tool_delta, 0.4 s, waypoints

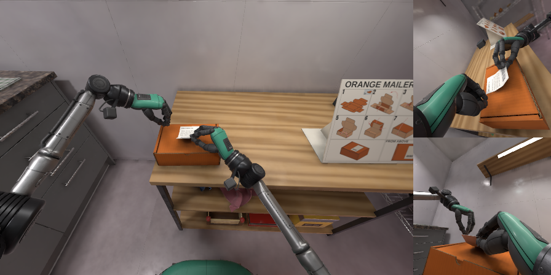R -41 386 363, -85 31 43, -4 -85 53, 0, tips 15 39 124, 21 51 125, 4 50 125, -13 48 122, -27 49 109. L -152 379 428, 22 97 10, -91 24 -35, 0, tips 15 -42 124, 21 -53 125, 4 -50 125, -13 -51 121, -27 -53 109. Base. Head 0 39. Camera 1285, 0 73 68, 100 0 0

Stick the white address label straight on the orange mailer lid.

R500500500500500500501t503512496i499491496m500497499r500499499l500500500 L510462519t500497499i500502499m500501499r500500500l500500500 B500500500 E500500
